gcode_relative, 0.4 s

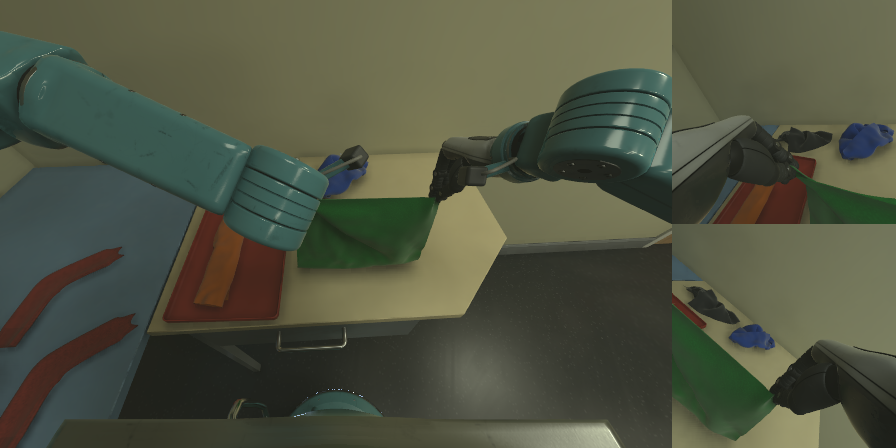R 443 -174 1064, 6 9 -99, 99 8 7, 0, tips 13 45 123, 22 49 125, 3 47 126. L 442 74 1060, 39 -20 -90, -69 -71 -14, 0, tips 14 -46 124, 23 -51 126, 4 -44 123. Base. Head 0 52. Camera 142 0 1360, 62 0 -78, 0 -100 0

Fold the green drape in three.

T1 G91 G1 X24.2 Y0.7 Z-21.7
T2 G91 G1 X22.9 Y0.0 Z-20.9
